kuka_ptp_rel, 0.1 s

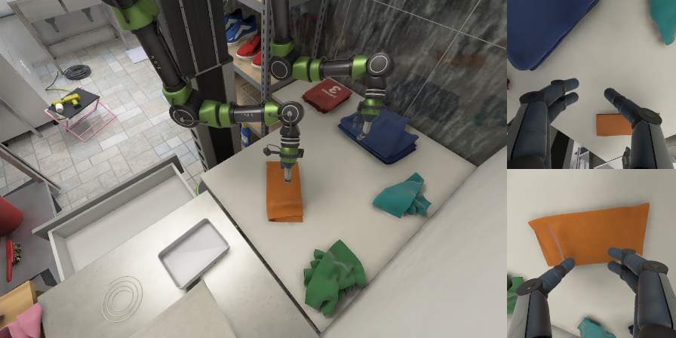R joints -42 3 98 -40 -93 -103, 433 -1 983, 0 0 -100, -77 64 0, 47, tips 0 -33 145, 12 31 146, -12 31 147. L joints 22 2 109 36 -92 121, 489 314 1042, 0 0 -100, 71 -71 0, 37, tips 0 27 146, 12 -26 147, -12 -26 146. Torso joints 809. Base. Camera 757 -376 1710, -46 33 -82, 61 80 -2

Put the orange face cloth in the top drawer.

R: PTP_REL {A1 0.01, A2 0.27, A3 -3.00, A4 -0.05, A5 2.12, A6 1.73}
R: GRIP(48.2)
